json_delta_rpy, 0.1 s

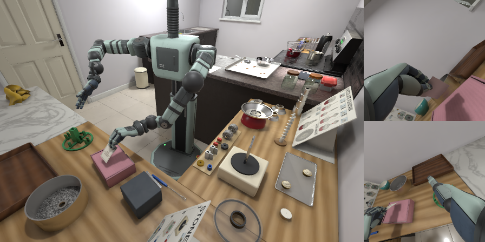R 499 -226 242, 37 83 -41, 74 -54 -41, 24, tips 47 87 62, 22 118 84, 4 129 86, -15 122 82. L 633 1 139, 70 -32 -64, -59 24 -77, 0, tips 13 -36 104, 17 -45 105, 3 -44 105, -10 -40 102. Base. Camera 982 496 651, -74 -34 -58, -43 90 2

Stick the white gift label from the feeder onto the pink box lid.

{"right": {"position": {"x": 0.9, "y": 2.6, "z": -1.5}, "rotation": {"roll": -0.2, "pitch": 0.2, "yaw": 1.0}}, "left": {"position": {"x": -0.1, "y": -0.7, "z": -2.3}, "rotation": {"roll": 0.1, "pitch": -0.3, "yaw": -0.3}}}
